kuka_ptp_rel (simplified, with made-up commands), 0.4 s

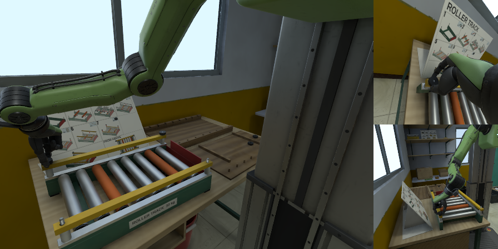R joints 5 35 73 -89 103, 374 -524 125, 1 2 -100, -34 -94 -2, 11, tips 13 29 124, 22 65 126, 6 44 67, -10 41 59. Torso joints 921. Base. Camera 318 138 445, -53 -78 -34, -83 55 4

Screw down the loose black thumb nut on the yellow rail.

PTP_REL {A1 6.22, A2 -1.39, A3 -7.71, A4 -5.57, A5 9.13}
GRIP(0.0)
SET_thumb({thumb_x 2.9, thumb_y 3.5, thumb_z -3.0})
SET_index({index_x 1.2, index_y -3.5, index_z -3.1})
SET_middle({middle_x 0.0, middle_y 0.5, middle_z -2.9})
SET_ring({ring_x 0.0, ring_y 0.4, ring_z -1.0})
